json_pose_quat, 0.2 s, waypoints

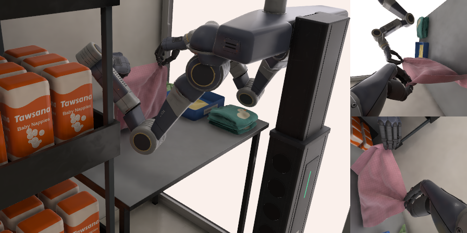R 536 -62 1055, 47 0 -88, 64 69 34, 0, tips 16 44 122, 22 56 126, 4 54 124, -13 51 122, -28 53 109. L 524 185 1054, 70 -31 -64, 32 94 -11, 0, tips 16 -44 122, 21 -57 125, 4 -58 125, -13 -53 122, -28 -55 110. Base. Camera -556 1014 1560, 61 -66 -44, -71 -70 6
{"right": {"position": [0.536, -0.062, 1.055], "rotation": [0.221, 0.382, 0.893, 0.093], "gripper": 0.000, "thumb": [0.016, 0.044, 0.122], "index": [0.022, 0.056, 0.126], "middle": [0.004, 0.054, 0.124], "ring": [-0.013, 0.051, 0.122], "little": [-0.028, 0.053, 0.109]}, "left": {"position": [0.524, 0.185, 1.054], "rotation": [0.407, 0.126, 0.897, -0.116], "gripper": 0.000, "thumb": [0.016, -0.044, 0.122], "index": [0.021, -0.057, 0.125], "middle": [0.004, -0.058, 0.125], "ring": [-0.013, -0.053, 0.122], "little": [-0.028, -0.055, 0.110]}, "base": [0.000, 0.000, 0.000]}

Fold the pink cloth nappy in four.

{"right": {"position": [0.514, -0.054, 1.045], "rotation": [0.222, 0.381, 0.893, 0.094], "thumb": [0.017, 0.059, 0.115], "index": [0.020, 0.044, 0.121], "middle": [0.005, 0.051, 0.122], "ring": [-0.013, 0.052, 0.122]}, "left": {"position": [0.510, 0.185, 1.044], "rotation": [0.375, 0.102, 0.915, -0.111], "thumb": [0.017, -0.055, 0.117], "index": [0.020, -0.048, 0.122], "middle": [0.004, -0.053, 0.123], "little": [-0.028, -0.056, 0.110]}}
